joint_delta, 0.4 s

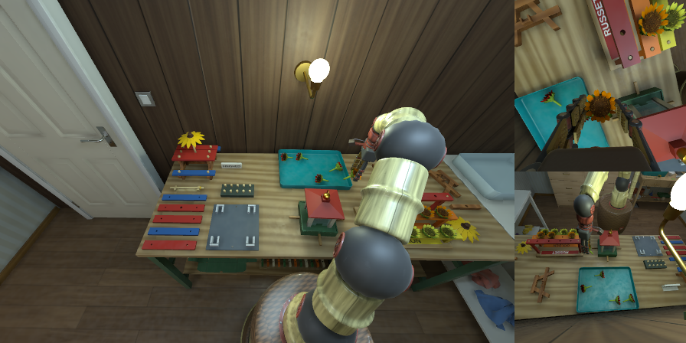R joints 50 20 34 66 1 60 79, 462 -511 224, 1 0 -100, -77 64 -1, 56. Torso joints 236. Base. Camera 50 157 927, 63 -23 -74, -35 -94 0

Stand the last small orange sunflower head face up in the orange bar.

R527423517560338468507496 B500500500
